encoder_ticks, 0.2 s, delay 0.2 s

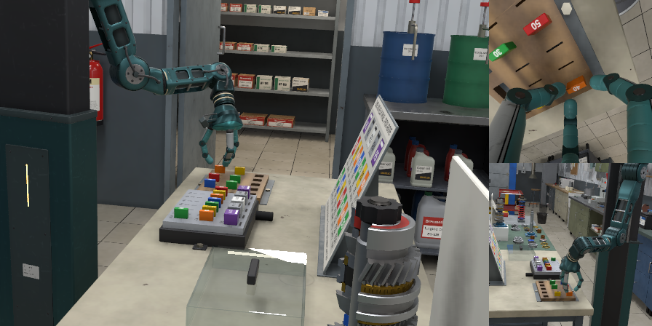R joints 42 12 82 -40 -98 -88, 303 -293 56, 0 0 -100, 75 66 0, 30, tips 0 -16 152, 32 19 152, -14 8 152. Torso joints 812. Base. Camera -1278 -896 480, 92 31 -25, 33 -94 5
2522,2188,2986,1589,931,1048,30,0,-16,152,32,19,152,-14,8,152,812,0,0,2048

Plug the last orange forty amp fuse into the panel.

2524,2189,2942,1593,968,1076,30,0,-16,152,32,19,152,-15,9,153,812,0,0,2048
